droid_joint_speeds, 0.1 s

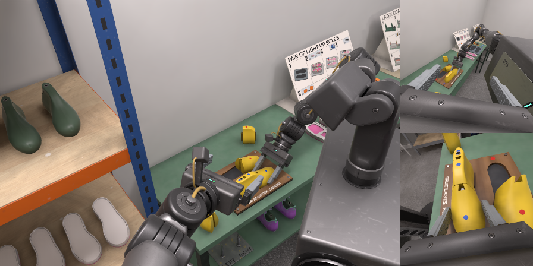R joints 85 90 -133 117 -11 16 -136, 343 -383 31, 34 68 -66, 90 -44 0, 67. L joints 137 51 -114 144 0 14 -70, 297 42 475, -10 -94 -33, -99 14 -9, 110. Torso joints 782. Base. Camera 97 551 1019, 36 -69 -62, -91 -41 -8

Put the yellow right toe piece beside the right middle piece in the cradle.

[0.00, 0.00, 0.00, 0.00, 0.00, 0.00, 0.00, 0.26, 0.00, 0.00, 0.00, 0.00, 0.00, 0.00, 0.00, 0.00, 0.000, 0.000, 0.000, 0.00]
